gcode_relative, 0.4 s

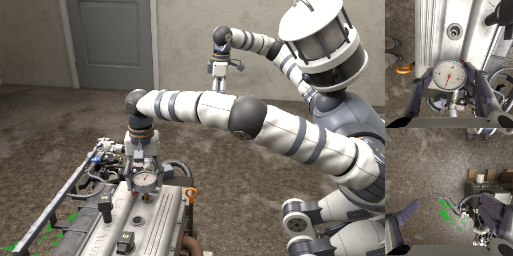R 439 -301 712, 0 0 -100, 0 100 0, 120. L 612 135 633, 0 0 -100, 99 17 0, 65. Camera 397 816 1167, 11 -88 -46, -99 -13 1

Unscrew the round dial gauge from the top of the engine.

T1 G91 G1 X0.0 Y0.0 Z0.0 A0.0 B0.0 C0.0 S120.0
T2 G91 G1 X-0.6 Y0.5 Z0.2 A-0.2 B-0.1 C49.7 S56.2
